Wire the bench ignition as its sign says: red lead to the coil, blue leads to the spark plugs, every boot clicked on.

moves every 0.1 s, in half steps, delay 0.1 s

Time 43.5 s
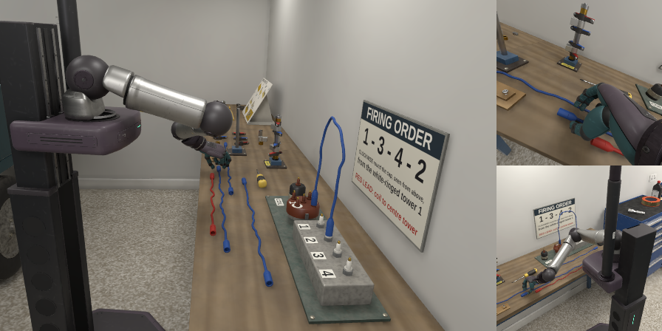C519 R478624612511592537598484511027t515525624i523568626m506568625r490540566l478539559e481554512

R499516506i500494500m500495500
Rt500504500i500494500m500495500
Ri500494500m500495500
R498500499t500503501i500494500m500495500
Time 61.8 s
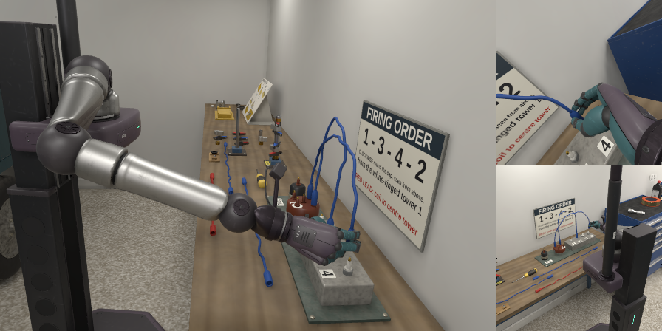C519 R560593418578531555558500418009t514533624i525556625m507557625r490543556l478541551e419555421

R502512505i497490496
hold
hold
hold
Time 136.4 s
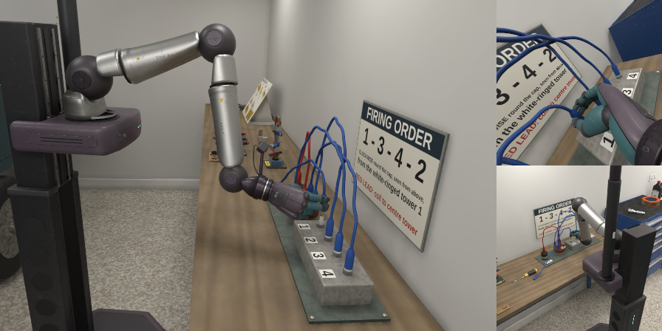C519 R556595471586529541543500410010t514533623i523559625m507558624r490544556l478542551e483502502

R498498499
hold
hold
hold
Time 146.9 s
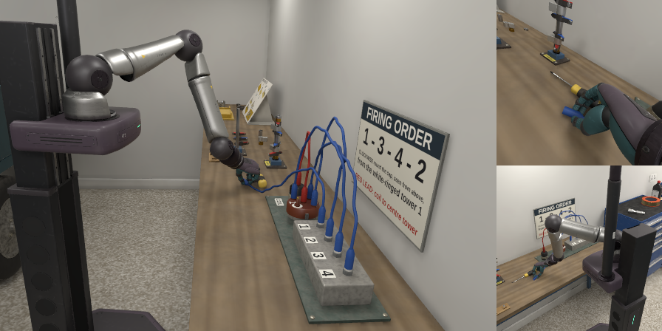C519 R507626580497592539588484544009t516535624i523559625m506560625r490540562l479540556e454505566

Rr500500497l500500498
R498496499499500497500
R496472498496496494500r500501497l500500498
R496444498494494489500
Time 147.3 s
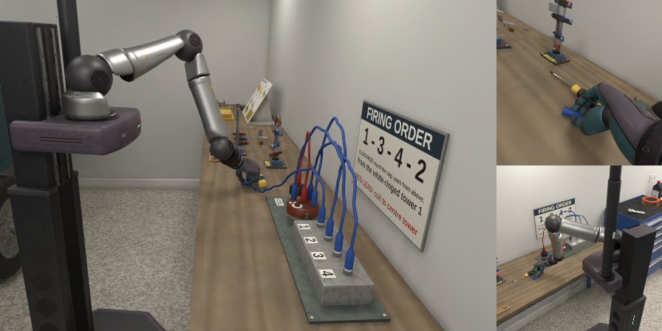C519 R507625580498592538588484544009t516535624i524559625m506560625r490540559l479540553e453505566

R495416497490488480500t501522491i498489496m499488494r500501498l500501498e453438511
R493408492484484473500t501520492i498490497m499489495r500501498e440436516
R491416478481480469500l500501499e440450518
R486430458480478466500r499501499l500501499
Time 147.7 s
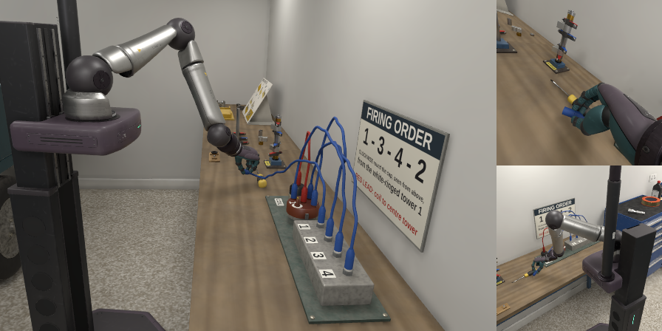C519 R507611579508595531581476553009t516535624i524559625m505560625r490542556l478541551e444494568

R481450436479478466500
R478464421479478466500
R477472412479478466500t502523490i497488495m500487493r500501500e486518516
R476476409479478464500t502526489i497487495m500486493
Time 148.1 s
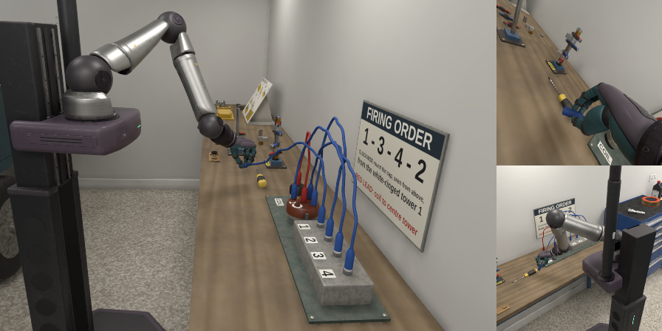C519 R504604567524595521567468567009t516535624i524559625m506560625r490542556l478542551e440493571

R477478407479478464500t503529487i497486494m500485492
R477478407479478464500
R484478408479478466500e522548506
R490478409479478466500e527556504
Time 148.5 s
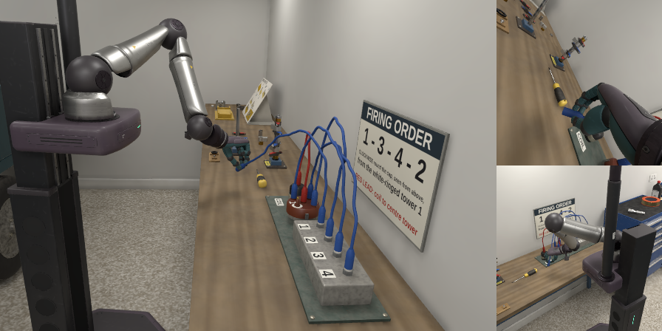C519 R502600551542590513550465579008t516535624i523558625m507560625r490543556l478542551e441499573

R502478410479478466500e537562497
R516478410479478464500e547568489
R528478412479478464500t502526489i498488495m499486493
R542478411479478464500t501522491i498490496m499488494
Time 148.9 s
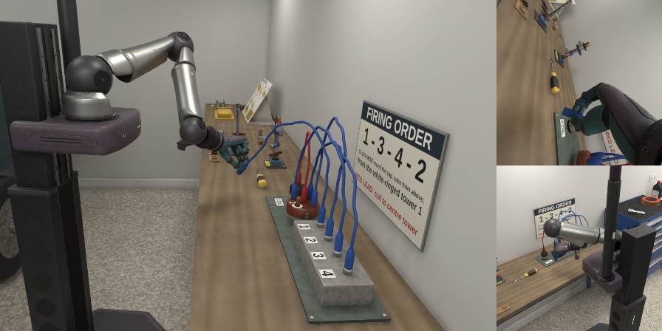C519 R504596535559581509532467589009t516535624i523558625m507560625r490543556l478542551e448510572

R553480415479478464500t502525490i498489496m498487494
R565480413479478464500t502528488i498488495m498485492
R573480415479478466500t503529487i498487495
R578478415479478466500t502526489i498488495m500486493e563564441
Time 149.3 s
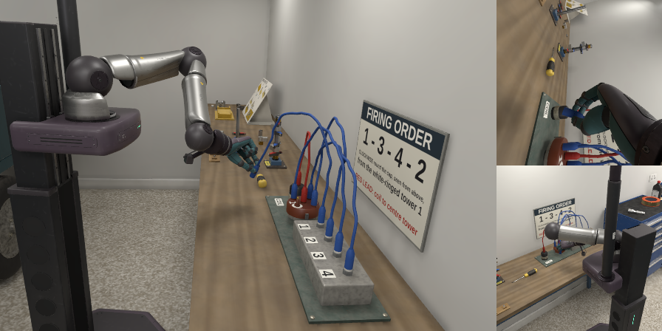C519 R515592521573568508513474596008t515535624i524558625m506560625r490543556l478542551e460521564

R581478417479478464500t502523491i498490496m499487494
R582480415479478464500t502520492i498491496m499489494
R582482415479478464500i498491497
R580486420479480466500
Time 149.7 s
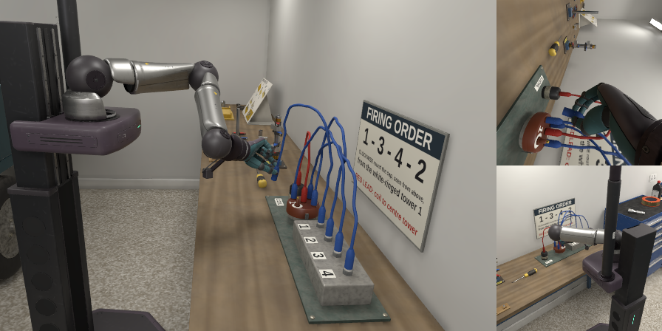C519 R532588505585550512494487599009t515535624i524559625m506560625r490543556l478542551e470531552

R568508439482482467500
R553530463484484473500
R534544483488488479500t502521492i498490496m500487494
R522540495492492485500t502520493m500488495
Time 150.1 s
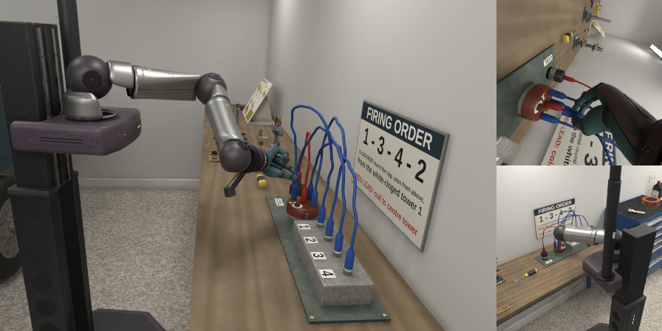C519 R541591499591539516484497599009t515535624i524558625m506560625r490543556l478542551e476539542

R509526500495496491500
R503512499i498491497
hold
hold
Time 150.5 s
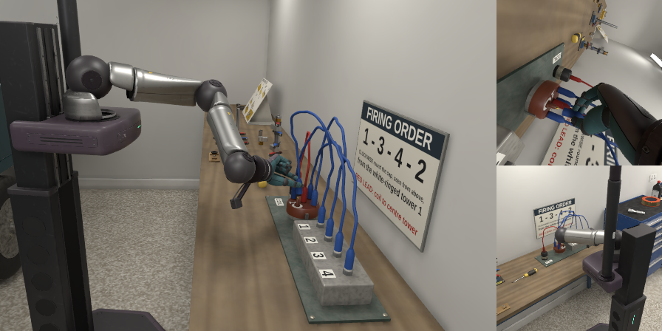C519 R543594499592536517482500598009t515535624i523558625m507560625r490543556l478542551e476541540

hold
R498504495506500510500
R499508493512500517500
R500514491512500517500
R500518496
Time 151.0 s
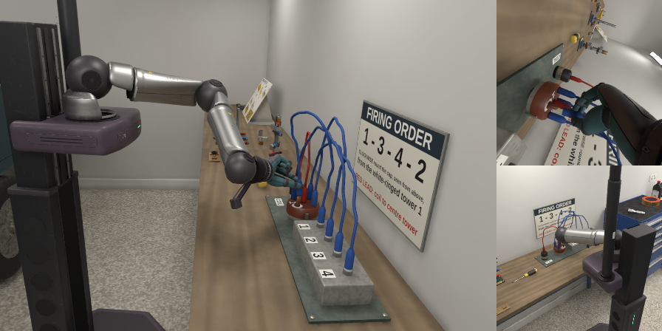C519 R543596498590540518482495598009t515535624i523558625m507560625r490543556l478542551e477541538

R499522497
R498522499e498522495
R496516498
hold
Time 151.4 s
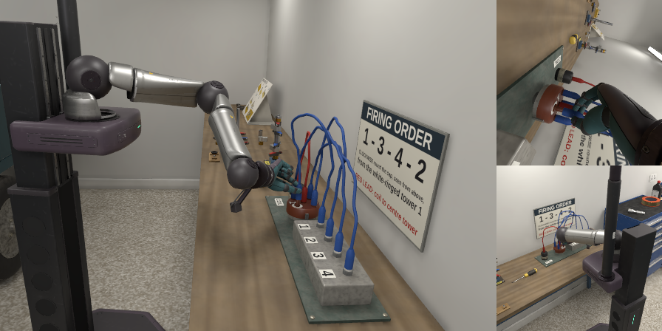C519 R543599498589542519482493598009t515535624i523558625m507560625r490543556l478542551e477543537

hold
R499500497t502522491m498487493
Rt503525490i498489496m498486493
Rt503523491
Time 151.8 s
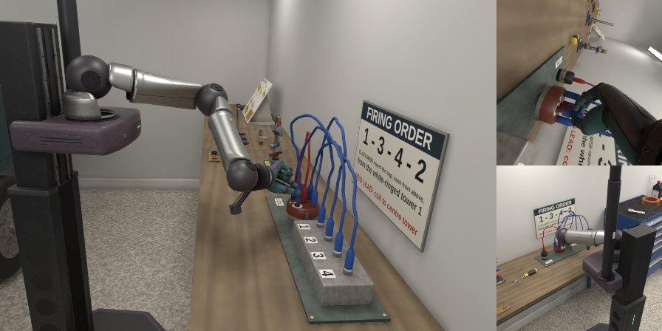C519 R542600498589542519482493598009t515535624i523558625m506560625r490543556l478542551e477544537

Rt503520492i499491496m500488494
Rt503524490i498489496m500487494
R501504498t505536482i497483493m500481490
R504508497t505537481i497482492m500480489
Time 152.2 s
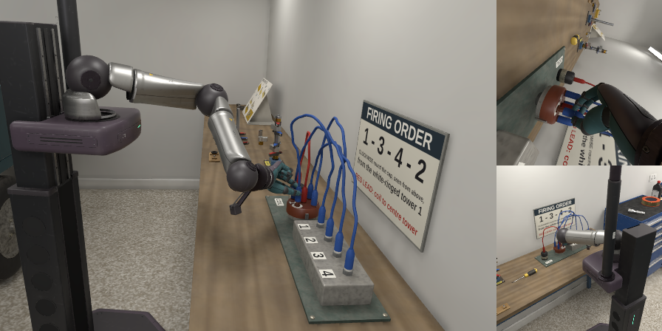C519 R543600498589542519482493598008t515535624i523558625m505560625r490543556l478542551e477544537

R503514495i497481492m500479489
R503518493t506541476i496479490m500477487
R503522493t507545471i495476488m500475484
R503520493t508548466i495474486m498472482
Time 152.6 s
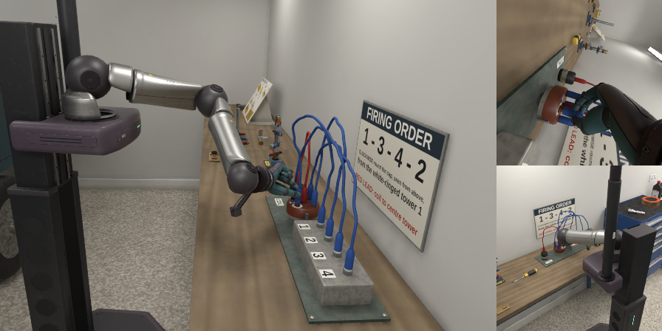C519 R543602498589542519482493598008t515536624i523558625m506560625r490543556l478542551e477545536

R503524493t508548467i496473486
R504526491
R504526491t509548466m499473484
R505522489
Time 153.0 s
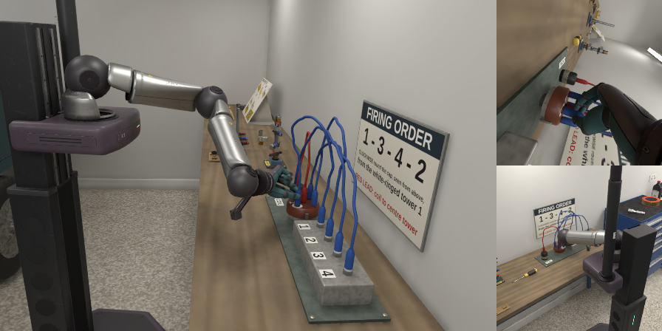C519 R543604498589541520481493598007t514538623i523559625m505561625r490543556l478542551e477546535

R505522489
hold
hold
R507520490498502504500
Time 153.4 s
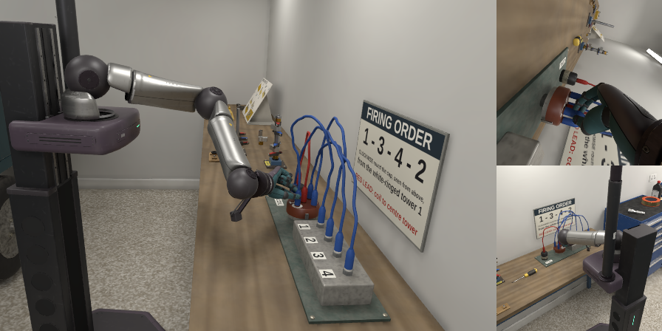C519 R543604498589541521481492598007t514539623i523559625m505562626r490543556l478542551e477546535

R503514493t504527487i498485494m500484493
R498500499499500502500t500499500i500499500m500499500
R497492501500500500500t500498500i500502500m500501500
R497492501t500496500i500503500m500503500
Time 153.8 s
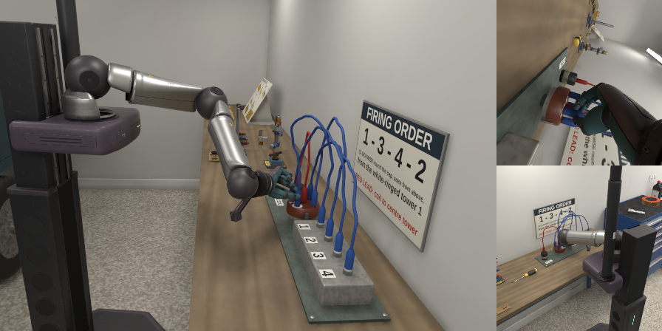C519 R543604498589542521481492598011t513536623i523561626m505564626r490543556l478542551e478546535

Rt500491500i500507499m500507499r500499502l500499501
Rt501490501i500507500m501506499r500500504l501497503
R496496500t501493501i500504500m501501499r500499503l500499504
Rt501498501i501500500m501498500r500498506l501499503
